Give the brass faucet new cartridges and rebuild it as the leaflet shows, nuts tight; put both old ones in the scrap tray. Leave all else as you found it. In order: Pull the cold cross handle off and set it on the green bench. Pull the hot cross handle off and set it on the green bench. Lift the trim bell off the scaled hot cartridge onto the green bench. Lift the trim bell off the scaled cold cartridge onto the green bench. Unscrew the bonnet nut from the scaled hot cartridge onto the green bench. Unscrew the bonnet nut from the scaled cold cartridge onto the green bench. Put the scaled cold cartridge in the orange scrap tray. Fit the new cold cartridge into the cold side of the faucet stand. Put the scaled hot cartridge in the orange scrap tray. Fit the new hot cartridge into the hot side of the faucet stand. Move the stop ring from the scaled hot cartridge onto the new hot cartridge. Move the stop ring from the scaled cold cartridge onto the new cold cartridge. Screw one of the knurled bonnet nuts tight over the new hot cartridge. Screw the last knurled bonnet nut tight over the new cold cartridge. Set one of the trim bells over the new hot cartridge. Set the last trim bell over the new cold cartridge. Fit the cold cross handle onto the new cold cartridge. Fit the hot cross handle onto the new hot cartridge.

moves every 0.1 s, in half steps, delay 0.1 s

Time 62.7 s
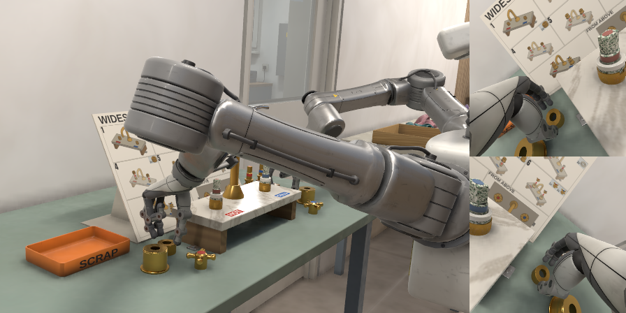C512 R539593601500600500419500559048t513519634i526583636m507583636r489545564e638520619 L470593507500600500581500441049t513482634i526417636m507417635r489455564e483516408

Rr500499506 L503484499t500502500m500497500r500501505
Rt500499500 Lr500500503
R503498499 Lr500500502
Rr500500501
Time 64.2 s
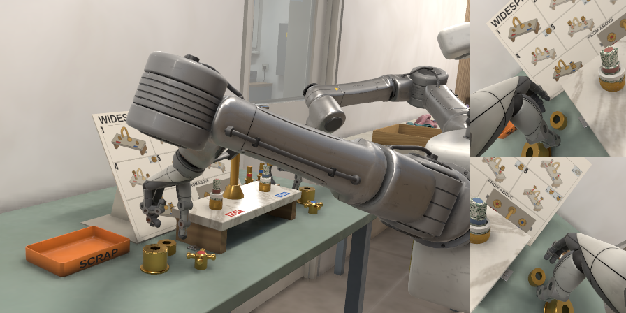C512 R539590601500600500419500559058t513514634i525588636m507588636r489543571e639519619 L470591507500600500581500441065t510501635i520394637m505446609r489457571e483516408

hold
hold
Lm500500497
hold
Rt500499500i500501500m500498499
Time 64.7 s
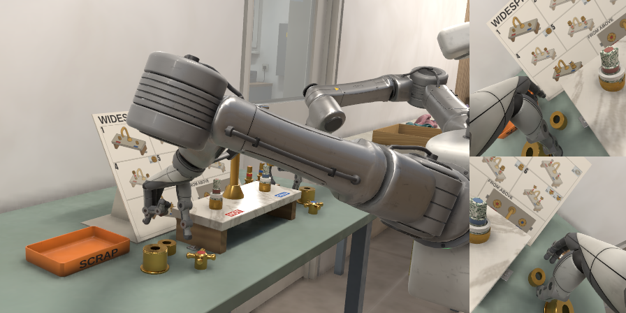C512 R539590601500600500419500559058t513514634i525588636m507588636r489543571e639519619 L470591507500600500581500441073t509510633i516388634m507453581r489457571e483516408

Rt499494501i498508501m499485493
Rt498485501i495516501m498471478
Rt497480499i494520498m499466459
Rt497484498i493514497m501476459
Rm501490471
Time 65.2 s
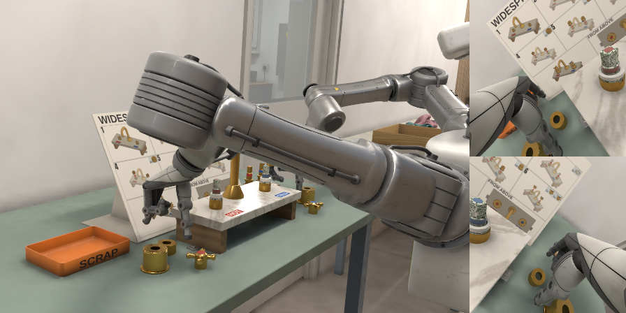C512 R539590601500600500419500559066t510499635i521605637m505557611r489543571e639519619 L470591507500600500581500441073t509510633i516388634m507453581r489457571e483516408

Ri498503499
Rm500500494
hold
hold
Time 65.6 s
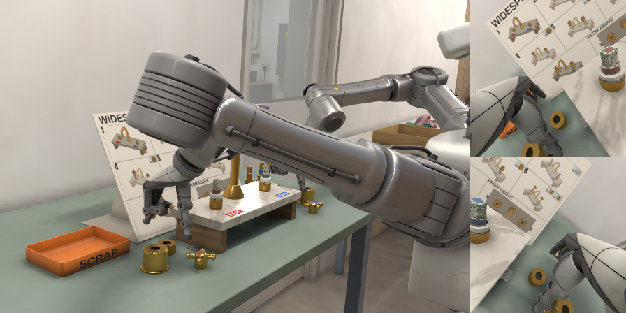C512 R539590601500600500419500559073t509490633i517612634m506547581r489543571e639519619 L470591507500600500581500441073t509510633i516388634m507453581r489457571e483516408

hold
R500498500t501505500i500492501 L502492501502500501500t501495501i500503501
R501496504501500503500t501508500i499488501 L502484501t501492501i500507501
R499496508t502510501i500488501 L503474503503500503500t502490500i500510501
R501494511503502503500t502510500i500490500 L506464506t502490500i500510500
